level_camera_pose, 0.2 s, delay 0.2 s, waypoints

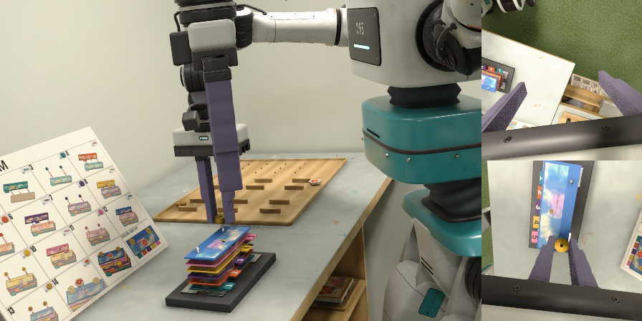R -77 356 1069, 0 100 0, -91 0 41, 24. L -37 172 704, 0 100 0, 8 0 -100, 128. Base. Camera 462, -3 23 97, 99 11 0
R481589517500600500409500541024 L491543426500600500508500400128 B500500500

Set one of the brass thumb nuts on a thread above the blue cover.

R481591517500600500408500540020
